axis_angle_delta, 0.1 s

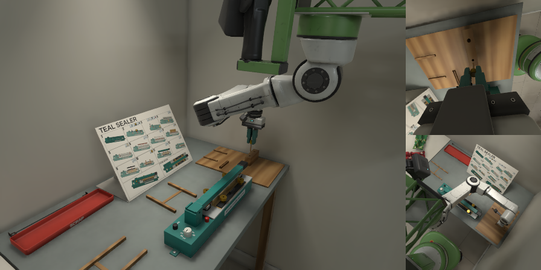R 623 -343 131, 0 0 -100, -100 0 0, 13. Base. Camera 209 762 617, 49 -79 -37, -84 -54 3

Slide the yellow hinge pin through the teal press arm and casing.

position: -0.1 0.0 0.0; gripper: 0.0
base: -1.6 0.0 0.0
